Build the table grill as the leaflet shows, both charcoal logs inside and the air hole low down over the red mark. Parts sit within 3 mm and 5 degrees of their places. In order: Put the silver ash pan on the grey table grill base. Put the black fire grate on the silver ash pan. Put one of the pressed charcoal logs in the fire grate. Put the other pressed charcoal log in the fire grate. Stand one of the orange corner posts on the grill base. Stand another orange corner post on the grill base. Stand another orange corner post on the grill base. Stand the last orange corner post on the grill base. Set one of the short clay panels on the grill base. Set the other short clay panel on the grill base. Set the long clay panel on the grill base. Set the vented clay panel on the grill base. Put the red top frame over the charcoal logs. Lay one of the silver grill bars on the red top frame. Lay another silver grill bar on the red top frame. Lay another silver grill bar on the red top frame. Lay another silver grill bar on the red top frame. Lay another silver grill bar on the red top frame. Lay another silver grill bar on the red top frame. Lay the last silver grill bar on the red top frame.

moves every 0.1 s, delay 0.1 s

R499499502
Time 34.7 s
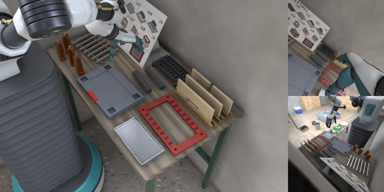C549 R481684467500600500580500560096t515488623i521606624m504606625r487607622l472604602e445589390

B496501502
B487503507
B475506514
B462510521
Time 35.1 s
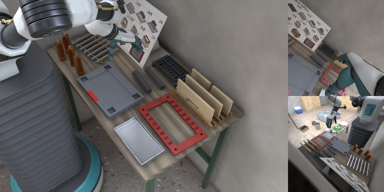C549 R479684468499600500579501562096t515488623i521606624m504606625r487607622l472604602e444589390

B452512527
B444514531
B440514533
B438514534
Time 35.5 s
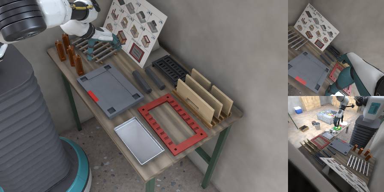C549 R456683468500600500573500568096t515488623i521606624m504606625r487607622l472604602e431589388

B438514534
B442514532
B449512529
B459510524
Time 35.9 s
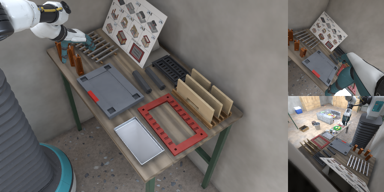C549 R432684465500600500566500575096t515488623i521606624m504606625r487607622l472604602e414589384

B469508517
B481505510
hold
hold
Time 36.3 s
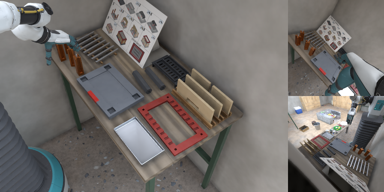C549 R420683463500600500563500578096t515488623i521606624m504606625r487607622l472604602e405589382

hold
hold
hold
hold
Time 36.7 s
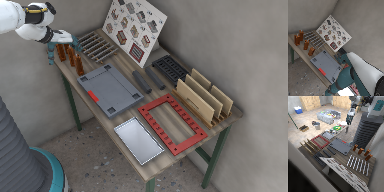C549 R422684464500600500563500578096t515488623i521606624m504606625r487607622l472604602e405589381

hold
hold
hold
hold
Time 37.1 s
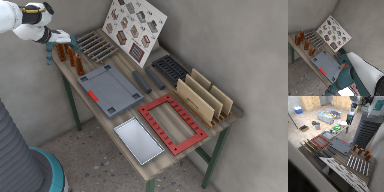C549 R421684464500600500563500578096t515488623i521606624m504606625r487607622l472604602e405589381

R498499502
R496499503501502502500
R494499505504504505500
R493499507506507509500
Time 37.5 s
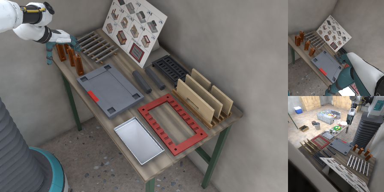C549 R421684465498600501564501576096t515488623i521606624m504606625r487607622l472604602e405588382

R491499510508510512500
R489498513510513515500
R488496516512515519500
R488494518513518522500
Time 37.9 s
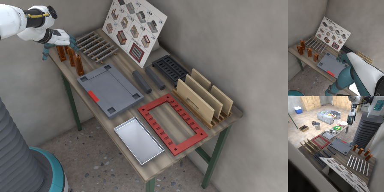C549 R416683469480597515575505566096t515488623i521606624m504606625r487607622l472604602e407591380

R489492519515520525500
R491489521516523529500
R494486522517526532500
R498483523518528535500
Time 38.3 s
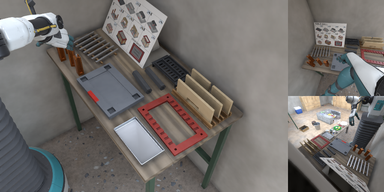C549 R411679478454577545586526543096t515488623i521606624m504606625r487607622l472604602e410599376

R504481522519530537500
R511479520519531540500
R518479517519533544500
R526480513519534547500
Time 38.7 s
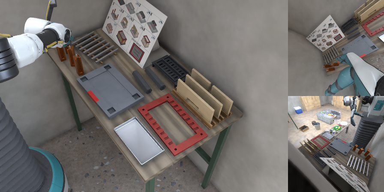C549 R414670488452531582573565518096t515488623i521606624m504606625r487607622l472604602e414608373

R533482509519535549500
R539487503519535549500
R545493497520536551500
R549500491521536553500
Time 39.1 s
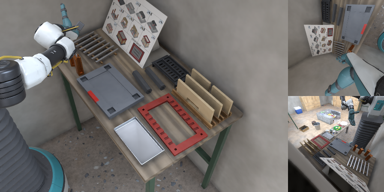C549 R431662492496485599519597516096t515488623i521606624m504606625r487607622l472604602e416621367

R550508485521535553500
R550516479520535553500
R548525474521535553500
R543532470521535551500
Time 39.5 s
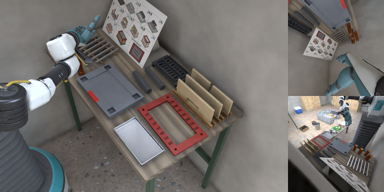C549 R456666484560482577462579548096t515488623i521606624m504606625r487607622l472604602e416636362

R538539468521534550500
R532544466521533549500e491529491
R526547465520533547500e490526492
R519548466519532544500e489525492
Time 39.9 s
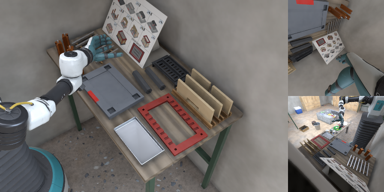C549 R473686468590523538457524587096t515488623i521606624m504606625r487607622l472604602e413651358

R511550468518531541500e488527493
R506549469518530538500e488525494
R501546471516529535500
R497543474514526531500
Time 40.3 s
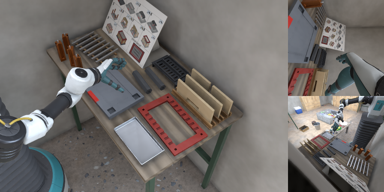C549 R477709453573567512498484599096t515488623i521606624m504606625r487607622l472604602e408661355

R494540477513525529500
R492535480511522525500
R491530483510520522500
R491526486508517518500
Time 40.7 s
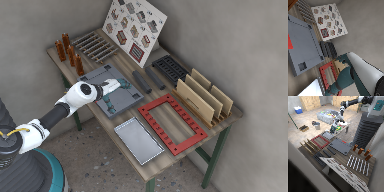C549 R474727443543590506540475588096t515488623i521606624m504606625r487607622l472604602e403669353

R492521488506514515500
R493515492504510511500
R495510495503507508500
R496505498502505505500
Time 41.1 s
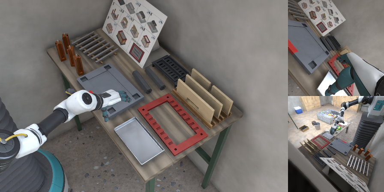C549 R470736438525597507561479576096t515488623i521606624m504606625r487607622l472604602e400673352

hold
hold
hold
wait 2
R499497501
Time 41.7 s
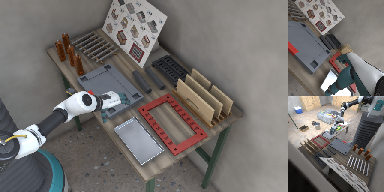C549 R470737437522597508564480574096t515488623i521606624m504606625r487607622l472604602e400674352

hold
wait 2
Rt500499500i500502500
Rt500493497i500508496m500504498r500502499
Rt498486492i500517490m500511493r500509495l500505497
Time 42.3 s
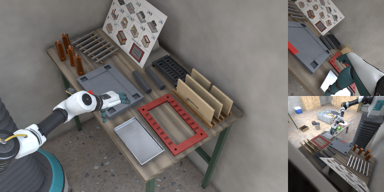C549 R470737438522597508564480574096t515488623i521606624m504606625r487607622l472604602e400673352

Rt500480488i500520487m500520487r500513492l499509494
Rt501482486i500519485m500519486r500520485l498516486
Rt500490491l498516484
Rt500496495m500506494
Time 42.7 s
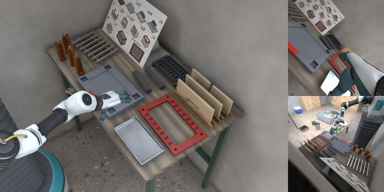C549 R470737438522597508564480574096t515468612i521624613m504624614r487620613l471612597e400673352

Rt500498498r500504496
Rl499505495
R505499496500501501500t500504504i500495504m500496504r500496504l501497503
R515500488499504504500r500496504
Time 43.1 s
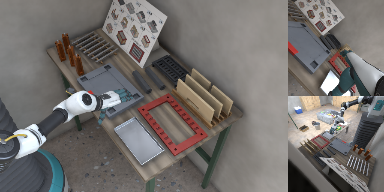C549 R470737438522597508564480574096t515464607i521630607m504630608r487630604l470623587e400673352

R526502480498506506500i500495504m500496504r500496504l501497503
R533504475498507508500t500504503i500496504m500495504r500496504l500499501
R535508473498508508500r500497503
R535513473498509508500t500502501i500499500m500499500
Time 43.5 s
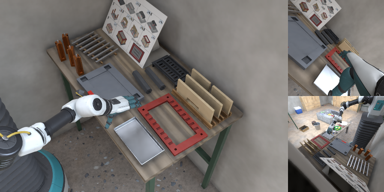C549 R480738430515599505571486570096t515469611i521624612m504625613r487625609l471619590e403671354

R529519477498508508500t500504502i500497501m500498500
R521525483498506507500t500501501i500499500m500500501
R512526491499504505500t500502501i500497502m500499501
R504523496499503503500t500507503i500495503m500498501
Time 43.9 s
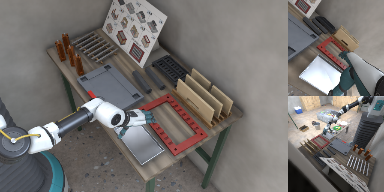C549 R492746420503600501579497561096t515472614i521621614m504622614r487623611l471619590e403684364

R500515499t500513506i500492504m500495501
R499508500t500510505i500495502m500496501
R500502500t500505503m500498501
R499500500t500489494i500508496m500504499
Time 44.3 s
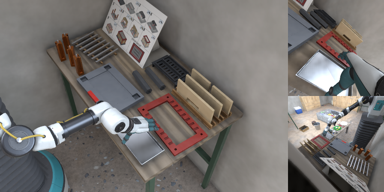C549 R494754419500600500580500559096t515483619i521614617m504619616r487623611l471619590e403690371

Rt500488494
hold
Rm500501500
hold
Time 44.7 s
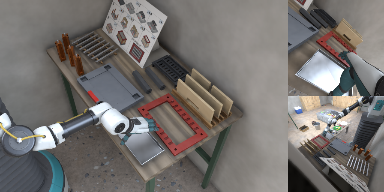C549 R494755419500600500580500559096t515473614i521622614m504622615r487623611l471619590e402691371

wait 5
R499500500
R499503500
R499507500
R499510500
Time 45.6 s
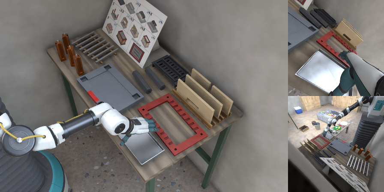C549 R494756418500600500581500559096t515472614i521622613m504622615r487623611l471619590e402691371

R499511501
R499509501
R499506501
R498504501
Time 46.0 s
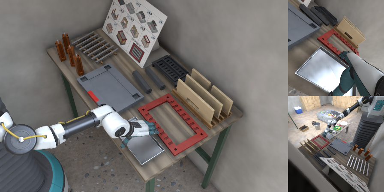C549 R494760418500600500581500559096t515472614i521622613m504622615r487623611l471619590e402694375

R498502500
R499499500
hold
hold
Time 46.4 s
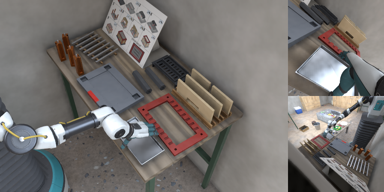C549 R494762418500600500580500559096t515472614i521622613m504622615r487623611l471619590e401695376

hold
Rt500505503i500496503m500495503r500494504l501498502
hold
Ri500496504m500495504r500494504l501498502
Ri500496503m500496503r500495503l500497503
Ri500495503m500496503r500495503l500497503
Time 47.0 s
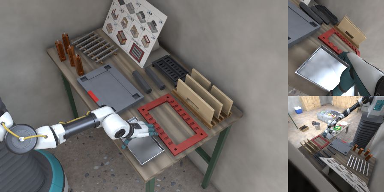C549 R494762418500600500581500559096t515476616i521618616m504618618r488617615l472617592e401695376

Rt500501501i500493504m500495503r500495503l500497503
Rt500502501m500495503r500496503l500496503
Rt500503502i500501500m500495503r500496503l500495504
Rt500504502i500502499m500495503r500495503l500495504
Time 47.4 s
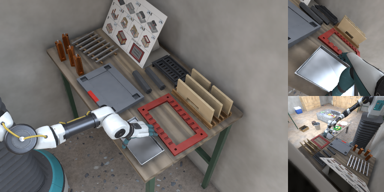C549 R494762419500600500580500559096t515478618i521613620m504612622r488612619l472613596e401695376

Rt500499499m500498501r500494502l500495504
Rt500509503i500491503m500497500r500497501l500494504
Rt500521506i500485505m500494500r500496501
Rt500532507i500481506m500492501r500496501l500497502
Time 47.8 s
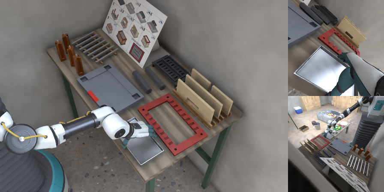C549 R494762418500600500580499559096t515479618i521613620m504610624r487609621l472607601e401695376

Ri500484505m500491501r500494502
R499494501t499530505i500482505m500489502l500499501
R498486502t498528505r501493502
R496477508t497527504i500480506m501488502r501492502
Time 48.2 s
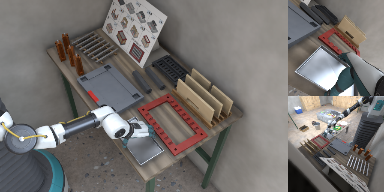C549 R494761418500600500580500559096t517483620i521612621m504611623r487610620l472604603e402695375

R490472517500500500500t496527504m501487502
R484471529
R480475539
R478481544
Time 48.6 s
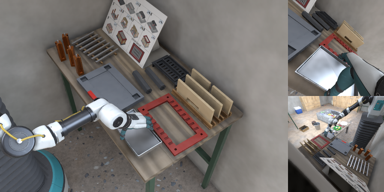C549 R490752425500600500581500559096t516483621i521613621m504611623r488611620l472603603e401692371

R477485546500499500500t495526503i499479506
R476488546
R476490546
R476492546500499500500
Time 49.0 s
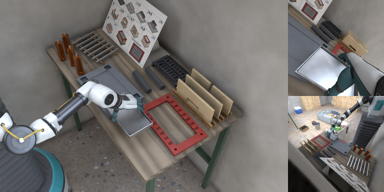C549 R481746444500600500580500560096t516484621i521613620m504612623r488611620l472603603e398700379

R476494547t494524503i500477506
R476495547
R476496547500499500500
R476497546
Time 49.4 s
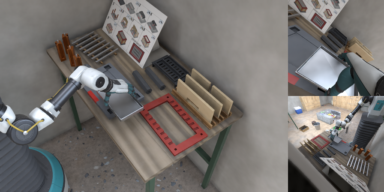C549 R471744463500600500580500560096t516484621i521613621m504612623r488611620l472603603e391710397

R476500545
R478503543
R480506538500499500500
R484509528t495524503m501486502r501490503
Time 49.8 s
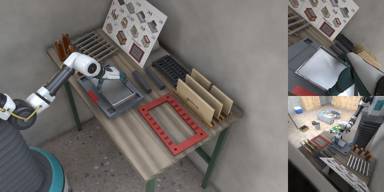C549 R461745482500600500579500561096t515483621i521613621m504612623r488611620l472603603e383715418

R490512516
R496510506
R498506502
R498502501
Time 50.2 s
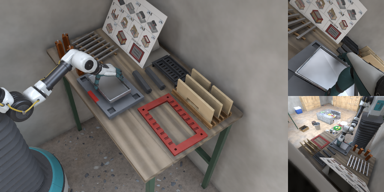C549 R457750491500600500579500562096t515483621i522613621m504612623r488611620l472603603e378716425

Rt495523503
hold
hold
R499498500
hold
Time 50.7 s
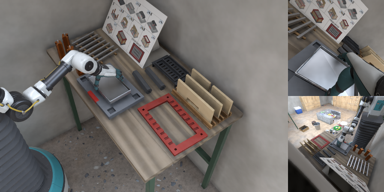C549 R457751491500600500579500562096t515483621i522612621m504612623r488611620l472603603e377716425

Rt495522503m500485502r501489503
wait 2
R500500500501500501500
R501502499
R501502499501499501500t496521503i499478506
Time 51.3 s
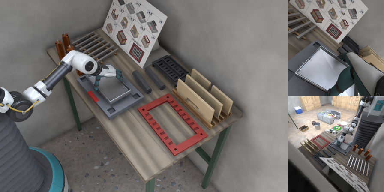C549 R457752491499600500579500562096t514483621i522612621m504611623r488611620l472603603e378716425

R499501500
R499500500500500500500
R499500500
R499501500
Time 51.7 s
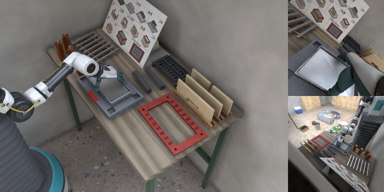C549 R457754491498600501578501562096t515483621i521612621m504611623r488611620l472603603e378716425

R498501500
R498501500
R499500500
hold
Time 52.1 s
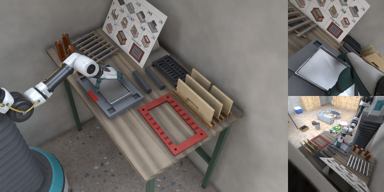C549 R457755491498600501578501562096t515483621i521612621m504611623r488611620l472603603e378716425

R499498500
hold
Rt497520503i498477506
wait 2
R498499499t498510502i500489504m501493501r500495502
Rt499500500i501500500m501500500r500501500
Rt499498499i500502499m500502499r500502499l500502499
R499498500t499495497i500504497m500504497r500503498l500504498
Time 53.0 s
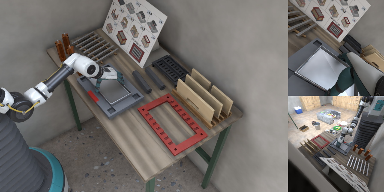C549 R457756491498600501578501562096t515482620i521613621m504612623r488612620l472603603e378716425

Rt500493496i500508494m500506495r500507494l500512491
Rt500492494i500507494m500507494
Rt499496497i500503498m500505497r500506495l500509493
Rt499500499i500499501m500502499r500503498
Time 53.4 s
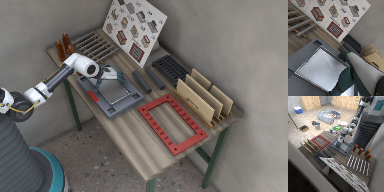C549 R457755491498600501578501562096t515474616i521620615m504618618r488618615l472612597e378716425

R498497500t501502501l500502498
R498495500
R499491500
R499488500r500499500
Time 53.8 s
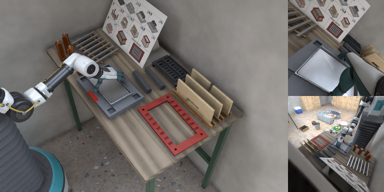C549 R457755491498600501578501562096t515474616i521619616m504620617r488621613l472615594e378716425

R499486500
R499486500
R499489500
R499493500
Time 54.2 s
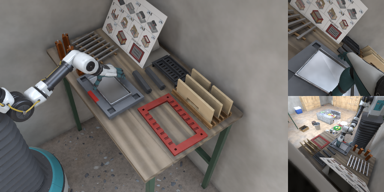C549 R457750491498600501578501562096t515475616i521619616m504620617r488619613l472614595e379715425

hold
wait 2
Ri500499501
Rt500503502i501496503m500498501r500491503l499501499
Rt502507505i502492506m501494504r500459503l501480510
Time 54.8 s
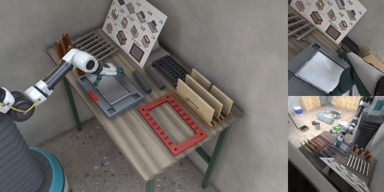C549 R457749491498600501578501562096t515475616i521619617m504620617r488619613l472614595e379715425

Rt501511506i502489506m502489506r501428479l504443506
Rt500511505i501490505m502489506r502434454l507428478
Rt499507503m501492504l505448455
Rl503480462
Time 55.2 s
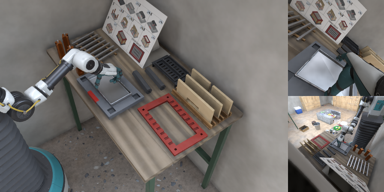C549 R457749491498600501578501562096t516486622i523608623m506609624r489543584l477546591e379715425

Rt499501501r501499490l501498481
Rl501500498
Rr500501497l501500498
Rr500500498l500500498
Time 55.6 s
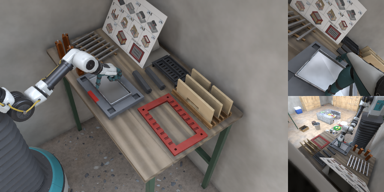C549 R457749491498600501578501562096t515487623i523606624m506606625r490540568l479538562e379715425

R501492497500501500500l500500498
R504482492500503500500
R510477482500506500500l500500499
R517480471500508500500
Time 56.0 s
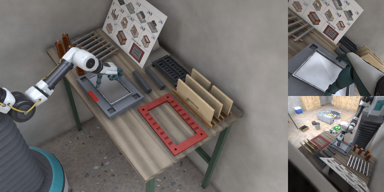C549 R459745489498600501580501560096t515488623i523606624m506606625r490540566l479539560e380715424

R523486462500509500500
R524492459500510500500
R523497460499510500500
R522498463499509499500
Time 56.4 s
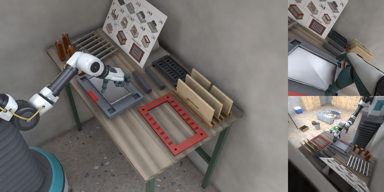C549 R469740473498600501588501548096t515488623i523606624m506606625r490540566l479539560e388713413

R519499468500508499500
R516499473500507500500
R510500482500505500500
R505499492
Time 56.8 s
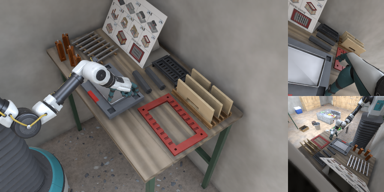C549 R477741460498600501593501538096t515488623i523606624m506606625r490540566l479539560e393709402

hold
hold
hold
B500499502
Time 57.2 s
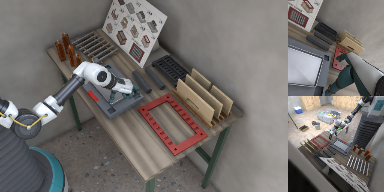C549 R478741459499600501593501537096t515488623i523606624m506606625r490540566l479539560e394709400

B499494509
B497488520
B495482531
B494476541
